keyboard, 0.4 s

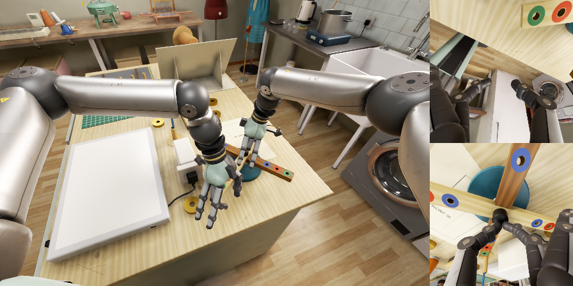R 123 550 503, -21 98 -1, -16 -4 -99, 0, tips 0 -8 144, 23 100 132, 0 9 146, -23 102 129. L 45 499 256, 29 91 -29, 71 0 70, 35, tips 0 27 145, 23 -102 129, 0 -25 147, -23 -100 132. Base. Head 8 46. Camera 672, 0 72 69, 100 0 0

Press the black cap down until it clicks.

R> f9 w1 z5 thumb 0 -1 0 L> x1
